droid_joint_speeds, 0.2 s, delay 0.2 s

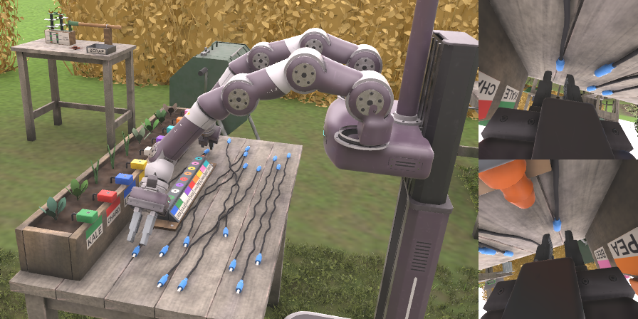R joints -1 74 22 50 -63 49 -36, 576 -325 41, 11 -67 -74, 99 1 14, 23. L joints 2 72 31 36 -59 51 -46, 574 355 42, 7 67 -74, -100 0 -10, 23. Torso joints 776. Base. Camera 151 1338 716, 16 -91 -39, -98 -20 5

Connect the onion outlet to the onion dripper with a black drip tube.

[0.02, 0.05, -0.04, -0.06, 0.12, 0.00, 0.04, 0.76, -0.02, 0.01, 0.05, -0.05, -0.04, 0.01, 0.23, 0.75, 0.000, 0.000, 0.000, 0.00]
